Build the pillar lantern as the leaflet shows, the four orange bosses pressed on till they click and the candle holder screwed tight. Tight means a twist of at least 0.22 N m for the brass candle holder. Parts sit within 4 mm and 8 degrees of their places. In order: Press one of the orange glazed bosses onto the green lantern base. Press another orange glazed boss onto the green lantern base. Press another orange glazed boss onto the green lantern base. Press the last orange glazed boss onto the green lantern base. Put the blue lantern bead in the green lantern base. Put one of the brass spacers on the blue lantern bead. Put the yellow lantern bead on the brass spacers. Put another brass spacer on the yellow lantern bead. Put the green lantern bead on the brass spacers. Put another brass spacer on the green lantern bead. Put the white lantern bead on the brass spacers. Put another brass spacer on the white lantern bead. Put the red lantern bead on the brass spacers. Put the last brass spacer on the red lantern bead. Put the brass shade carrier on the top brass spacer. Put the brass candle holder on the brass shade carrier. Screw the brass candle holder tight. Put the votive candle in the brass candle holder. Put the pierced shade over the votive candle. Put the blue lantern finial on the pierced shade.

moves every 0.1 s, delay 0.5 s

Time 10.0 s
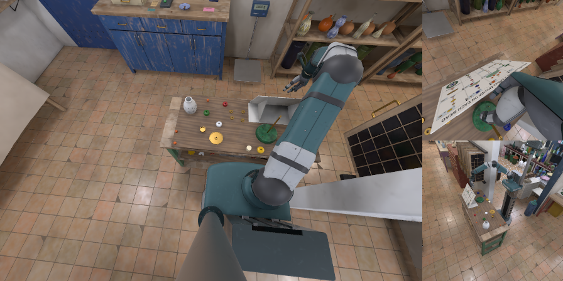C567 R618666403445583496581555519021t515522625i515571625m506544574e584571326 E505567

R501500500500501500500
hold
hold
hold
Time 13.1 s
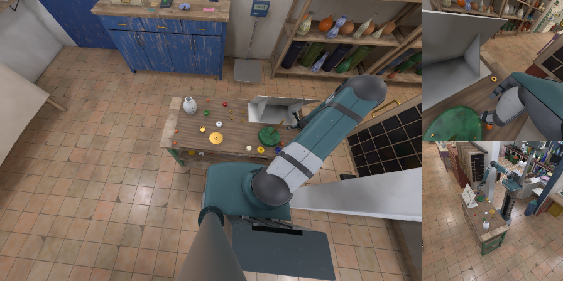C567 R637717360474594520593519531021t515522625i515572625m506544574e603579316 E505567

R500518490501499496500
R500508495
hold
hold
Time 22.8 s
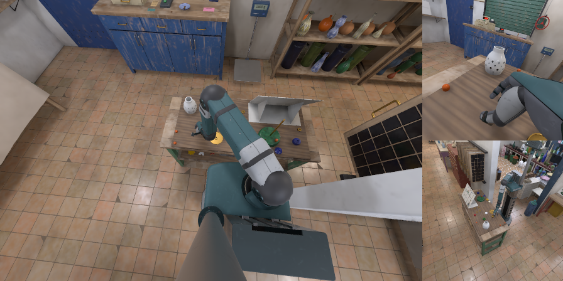C567 R470735371453588500500499600021t515522624i515572625m507543574e504602334 E505567

R480504503
R491502501
R498500501500500500500
hold
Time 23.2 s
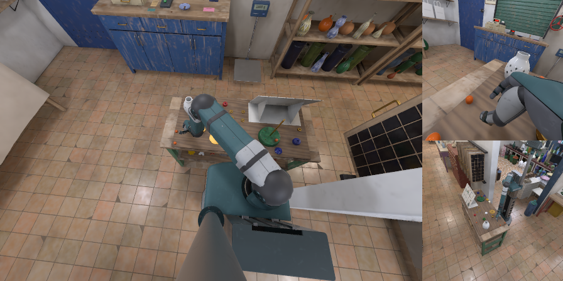C567 R448737375451587495491500600021t515522624i515572625m507543574e496608329 E505567

hold
hold
hold
R496504500500499500500
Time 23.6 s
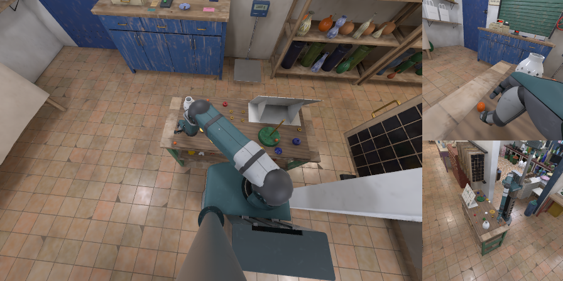C567 R440739376450587494489500599021t515522624i515572625m507543574e492613326 E505567

R492508501t500505500i500495500
R489513502500499500500
R488515503501499500500t500505500i500495500
R492514502501499500500t500505500i500494500
R496511501t500504500
R499506500500500500500t500504500i500494500
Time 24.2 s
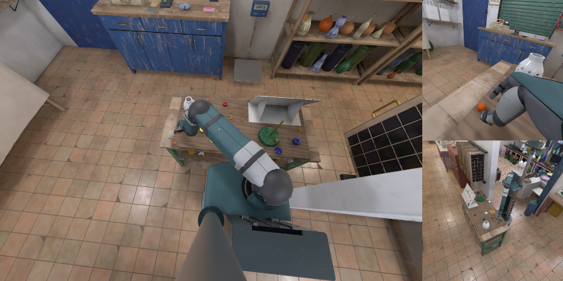C567 R439740376451587494488501599021t515522624i515572626m507543574e492615326 E505567

Rt500504500
R500500500t500503499i501495499
Rt501510497i502489496m500501498
Rt501517494i503483493m500500497
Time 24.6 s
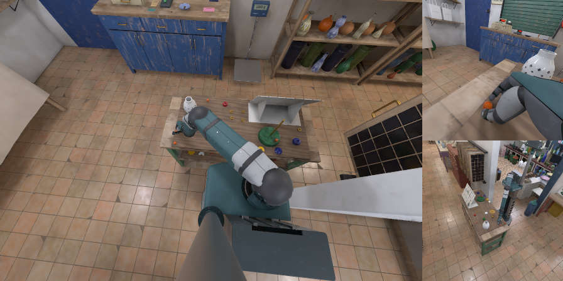C567 R435746377451587493487500599012t515528624i515566626m507543574e491621325 E505567

Rt501518494i502483494m500500497
R501499500t501519494i502482494m500500497
R504493499m500500497
R510487498500501500500t502518494m500500497
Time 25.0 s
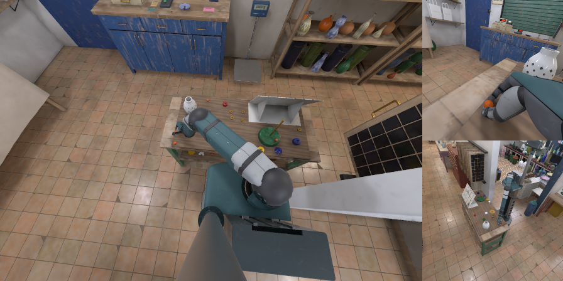C567 R434747377450587493487500599008t516530625i516563626m507543574e491623325 E505567

R525483494500503500500m500500497
R540482490500504500500
R548484489500506500500m500500497
R552487488500506500500
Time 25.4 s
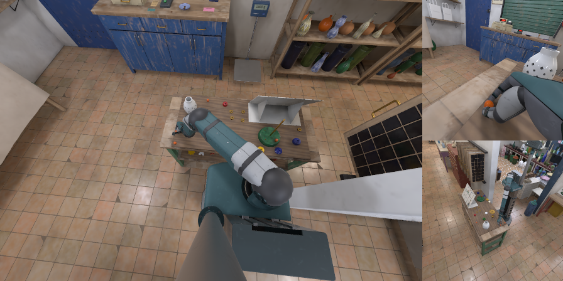C567 R435747377451587493487500599007t515531624i515562625m507543570e491623325 E505567

R554490487500507500500
R555492488500508500500m500501498
R556494489500509500500
R556496490500509499500
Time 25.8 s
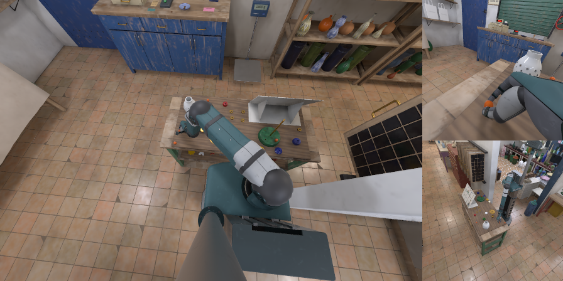C567 R445740374450587495491500600007t515531624i515561625m507544567e494613327 E505567

R555497491500510499500
R555498491500511500500
R554499492500511500500
R553499493500512500500
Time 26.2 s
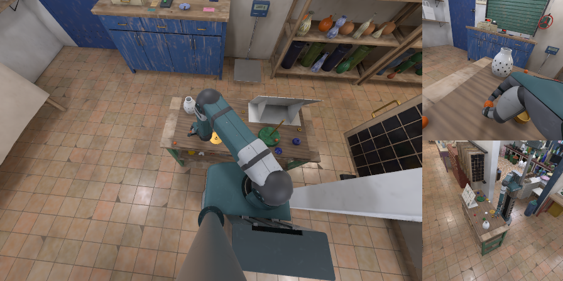C567 R468735369450587501501499600007t515531624i515562625m507544564e502604332 E505567

R554499493500513500500
R556500492500514500500
R557500491500514500500
R557499491499515499500
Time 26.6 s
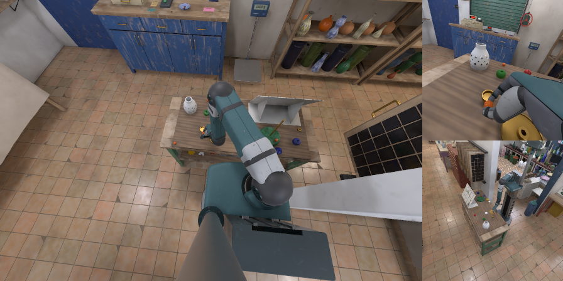C567 R494734364451587510518499598007t515531624i515562625m507545563e516602340 E505567

R557499492499516500500
R558499493500516500500
R558500492500516499500
R558500491500517500500
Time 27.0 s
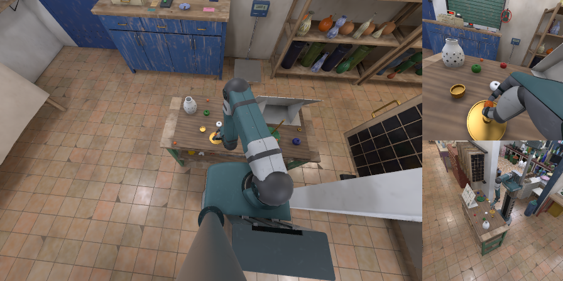C567 R518733361453586519537500593007t515531624i515562625m507545563e532604344 E505567

R557500491500518500500
R557499491500517500500
R558499492500517499500
R558500492500517499500
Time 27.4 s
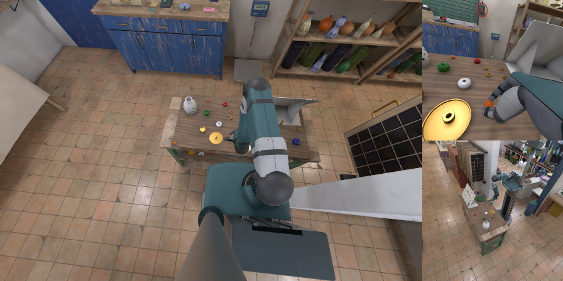C567 R539733358458587527555500583007t515531624i515562625m507545563e547605346 E505567

R558501491500517499500
R557501491500516500500
R555501492500515500500
R551502492500513499500
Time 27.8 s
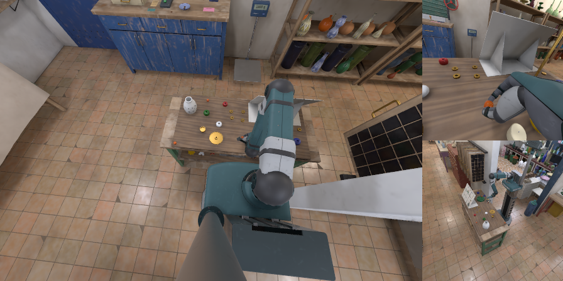C567 R566732354468587538577500564007t515531624i515562625m507545563e574605342 E505567

R539503493500510499500
R525503495499506500500
R513502497
R505500499500501499500
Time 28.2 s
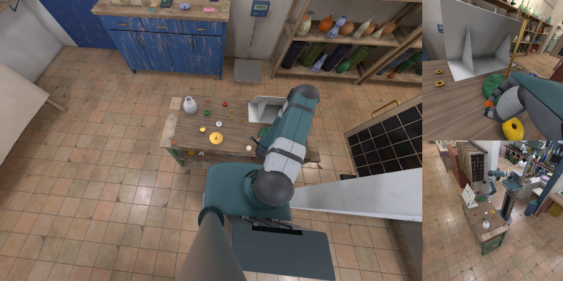C567 R587733352476586544589500546007t515531624i515562625m507545563e588604336 E505567

R501500499
hold
R500500500
R500500504500499500500
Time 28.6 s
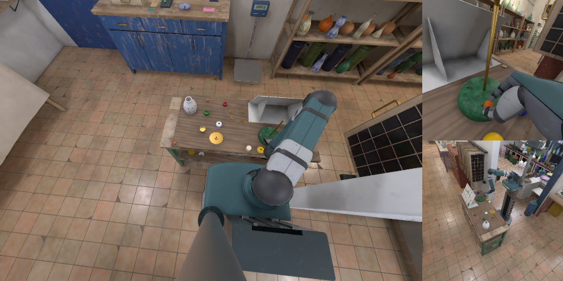C567 R603734350483587547594501533007t515531624i515562625m507545563e598604329 E505567

R499501508
R498502511500498500500
R498503513500498500500
R499504510500498500500
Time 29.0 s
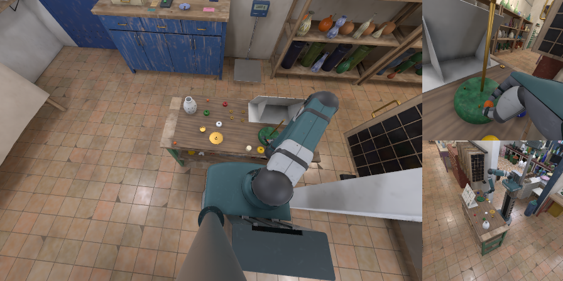C567 R605734349484587547595500532007t515531624i515562625m507545563e599604328 E505567

R499505506
R499508503
R500510501
R500509500
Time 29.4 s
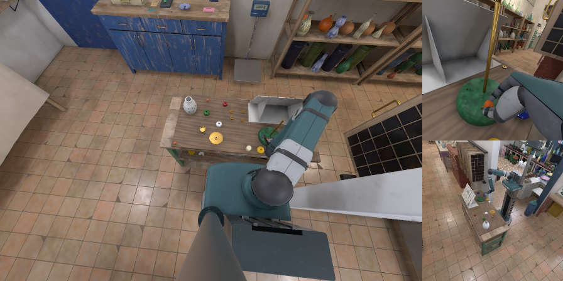C567 R605735352483587547594500534007t515531624i515562625m507545563e598604329 E505567

R500509499
R500508500
R500510500
hold
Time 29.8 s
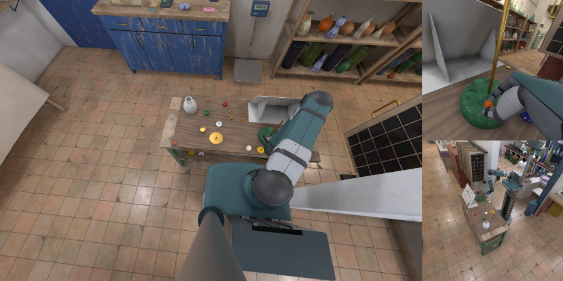C567 R604737355482587547593500536007t515531624i515562625m507545563e597606330 E505567

hold
R500503500t500514496i502486495
R500498499t500505499i501495499
R500492497499500500500t500499500i500501500
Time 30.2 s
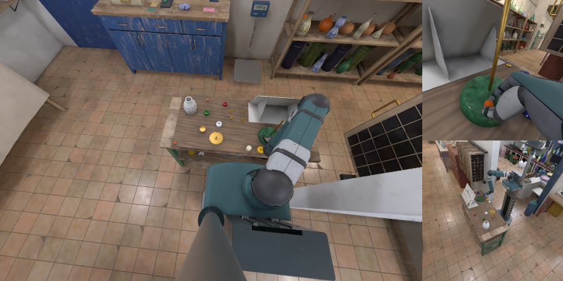C567 R604740356482586547593500536007t516531624i515562625m507545563e597610331 E505567

R498486495499499499500t500497500i500502500
R490477496498495497500t500495500i500504500
R481473500497490495500t500492500i500509500m500500502
R475476506497487494500t499494500m500499507
